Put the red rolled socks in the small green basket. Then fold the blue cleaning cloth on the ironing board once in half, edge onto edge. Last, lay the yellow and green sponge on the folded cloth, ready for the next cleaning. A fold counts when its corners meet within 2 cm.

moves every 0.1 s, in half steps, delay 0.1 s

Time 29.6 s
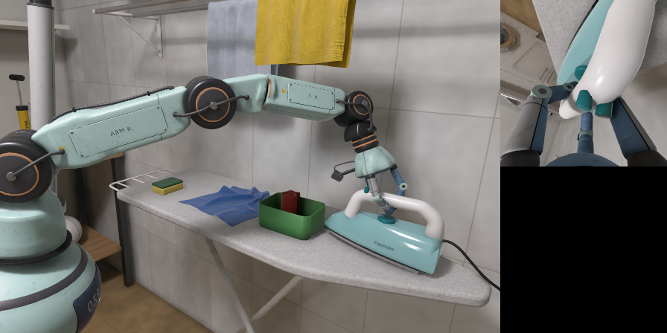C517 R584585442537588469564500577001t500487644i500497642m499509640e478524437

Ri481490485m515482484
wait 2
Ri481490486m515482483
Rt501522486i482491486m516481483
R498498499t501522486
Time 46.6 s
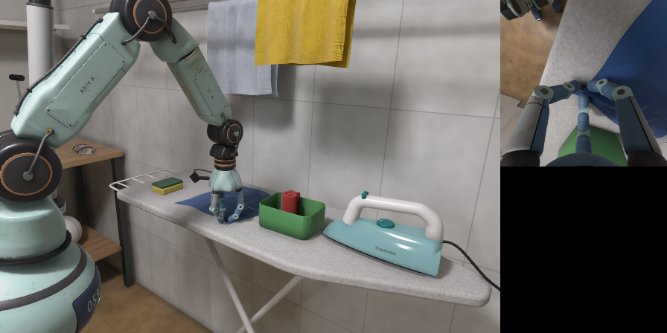C517 R484611483500600500564500577011t500487646i512507647m488506647e443481446

R496500505t500504501i495497500m505498500
R496502505t500504500i494497499m506498499
R497504503t500505500i494496499m507497499
R499504504t500506499i494497499m502500499
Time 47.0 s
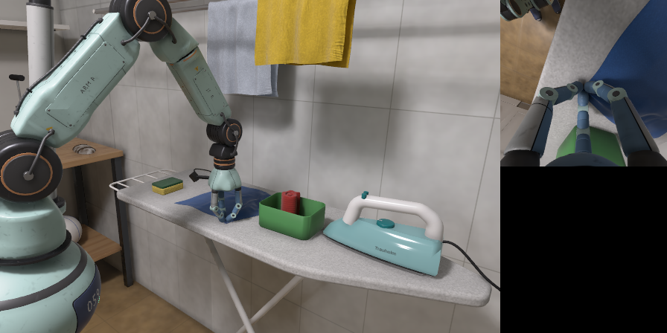C517 R483611484500600500564500577003t500491647i508504648m490504648e443481447

Rt500506500i494497499
Rt500506500i493496499
R500506500t500506500i498499499
Rt500512493i484491490m518492491
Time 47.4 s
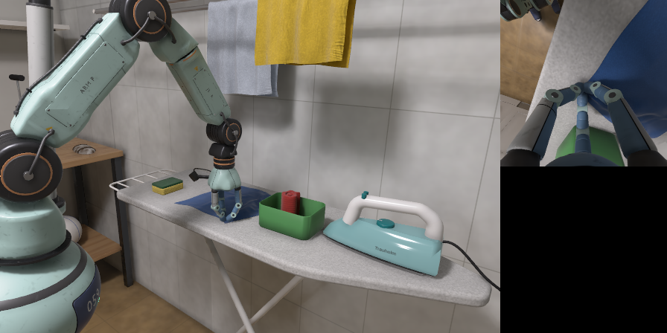C517 R483611484500600500564500577001t500494649i506504649m488504648e443481447

Rt500523484i471483477m531485479
Rt500530476i463478464m539480466
Rt500530477m538480467
hold
Rm535483469
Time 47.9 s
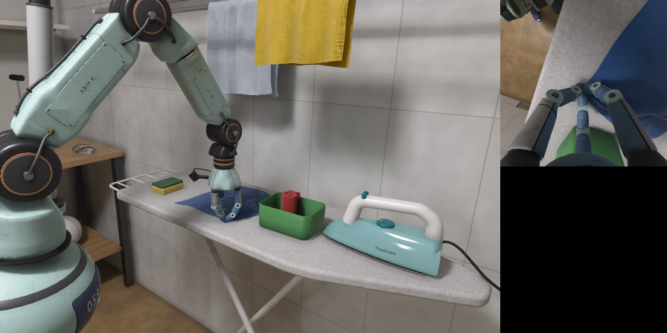C517 R483611484500600500564500577000t500496647i505505648m492499646e443481447

Rt500528479i467476466
Ri469476467m534486470
hold
hold
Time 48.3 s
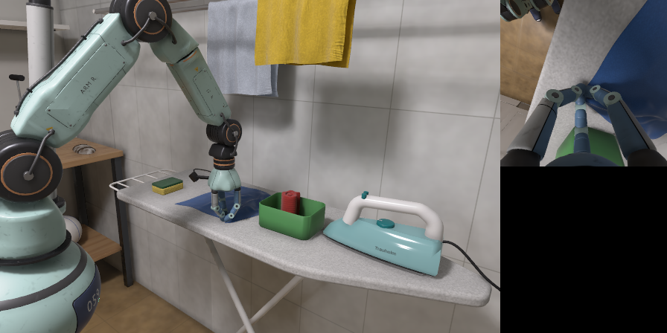C517 R483612484500600500564500577000t500498646i492507643m491495645e443482447

Rt500520484i485477478m534495474
R498494501t500513490i493478485m524501483
R495482503i493477486m525501483
R489468509t500510492i493476486m528501480
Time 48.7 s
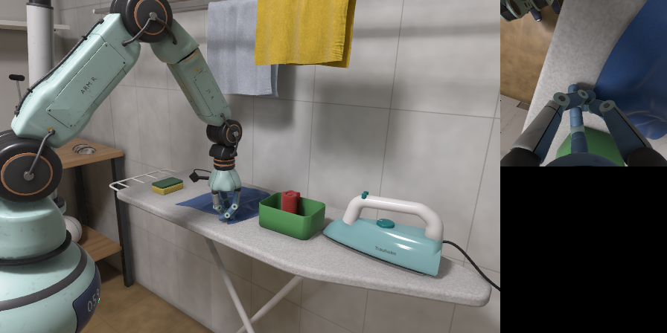C517 R483611485500600500564500577019t500514637i478507634m498484639e442481447

R478452519t500510492i493476485m529500479
R467446528m529500478
R453454540500502500500
R439472551t500510491m529500478
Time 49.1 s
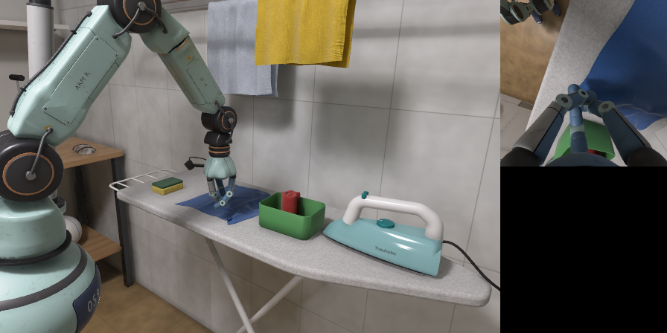C517 R477601489500600500564500577020t500514638i477507634m499484640e435475445

R434494556500502500500
R436516554500504500500t500482508i526495512m498518507
R442534550
R450542544
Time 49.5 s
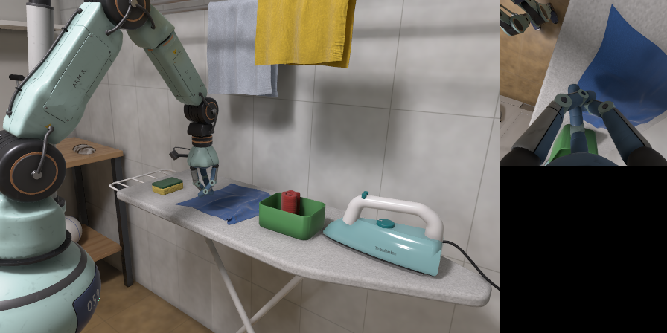C517 R463601502501600500566500575016t500510639i480507636m497485642e430476452

R458538536
R466528530t500493504i517497507
R475518522i517497507m505514502
R483512514m505513502
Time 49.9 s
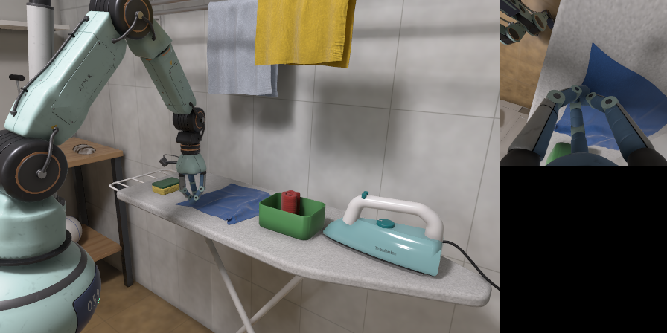C517 R455608509501600500566500575004t500502644i487506639m491489645e429480459

R492506506
hold
hold
Rm507511501
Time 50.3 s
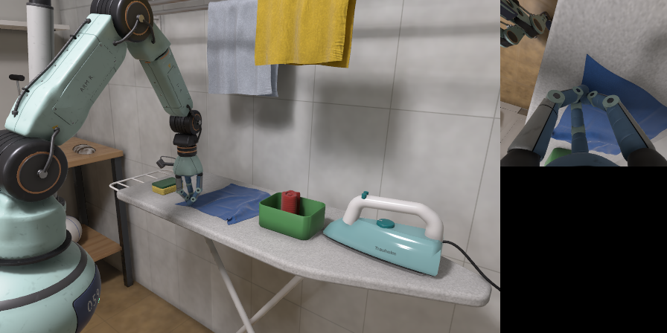C517 R453609511500600500566500575002t500500645i490507640m490490646e429480460

Rt500496502
Ri513496505
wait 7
Rm508511500
hold
Ri513497505
hold
Rt500496501i512496505
Rm508510500
Ri511496505m509510500
Rt500497501m510509499
Ri510496504
hold
hold
Rm511509499
hold
hold
hold
Ri510496505m510510499
hold
hold
hold
hold
hold
Ri510497505
hold
hold
Rt500496502
hold
R502496499i508502505m507505499
R509484492t500489503i513505506m502508500
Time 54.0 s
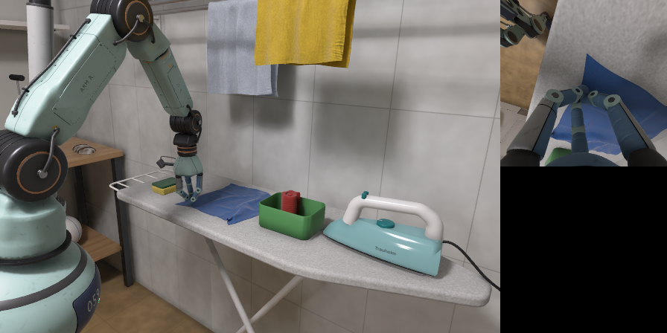C517 R453609510500600500566500575002t500500644i490507639m490490646e429480460

R520470483t500480503i523510506m493514501
R534460470t500473503i528513506m486518502
R545460459t500477502i524506503m488516501
R551474453t500489500i515501501m493513500
